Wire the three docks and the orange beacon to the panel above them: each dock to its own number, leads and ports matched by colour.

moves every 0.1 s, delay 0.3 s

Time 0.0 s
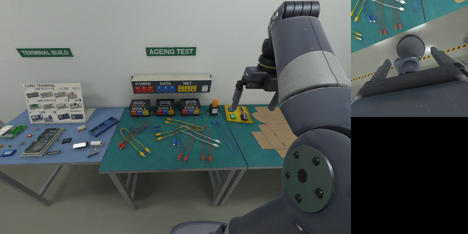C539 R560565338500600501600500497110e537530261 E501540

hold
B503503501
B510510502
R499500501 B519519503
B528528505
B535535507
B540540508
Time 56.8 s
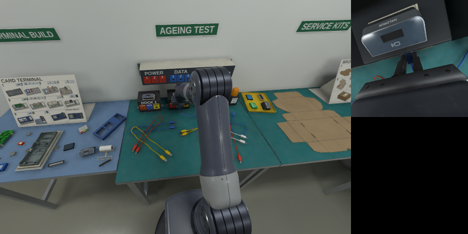C547 R503654417495591542599501511020e520552325 E494547

R504480464500499500500
R505486456499490500500
R505495455499480500500
R505502460499474500500
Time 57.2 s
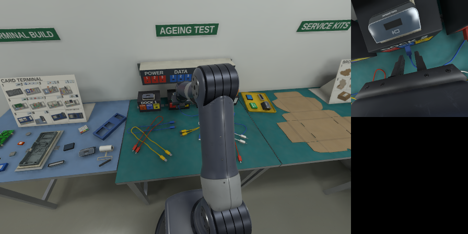C547 R504648410495591542599501511030e521548320 E494547

R505505465498471499500
R504506470498469499500
R505505471499468499500
R505504475499469499500
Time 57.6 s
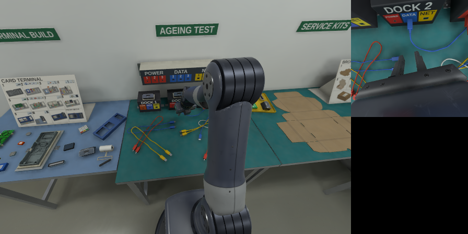C547 R506647392483591538592500540030e525539308 E494547

R504503477499469499500
R504501481499469499500
R505500484499469499500
R505499488499469499500
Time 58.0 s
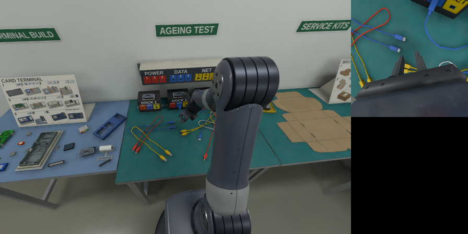C547 R508649381470592525564500576030e529537305 E494547

R505498491499469499500
R505497493500469499500
R505498494500470499500
R505504495500472498500
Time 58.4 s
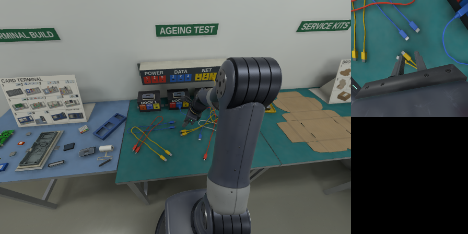C547 R509649374464593509523500597030e532538307 E494547

R504510496500476499500
R502512497500485500500
R502512498
R501508499501499499500
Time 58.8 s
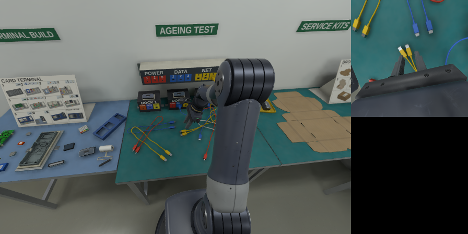C547 R511650372466594493480500598030e532540311 E494547

R500504500
R500501499500500500500
hold
hold
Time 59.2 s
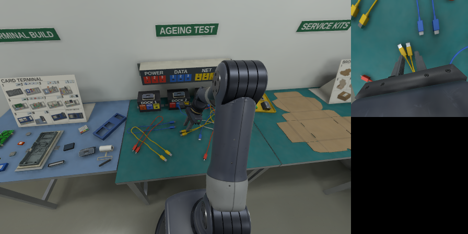C547 R512654372467594490471500596030e532543315 E494547

R500500500
hold
hold
R495500498500501500492
R488502497500502500500
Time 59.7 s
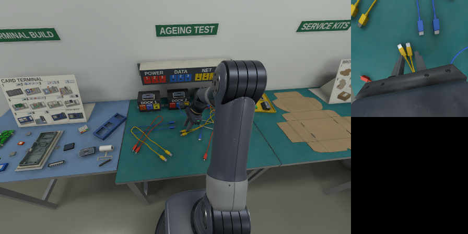C547 R512655372467594490471500596030e532543315 E494547

R479504495500504500500
R473507494500505500500
R476510495501504500500
R484513496500503500500
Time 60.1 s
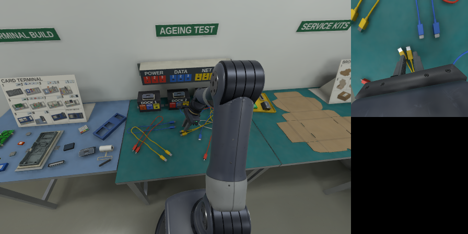C547 R508656371467594491473500596022e531543315 E494547

R496511499
R505508501
R512504502
R514501502
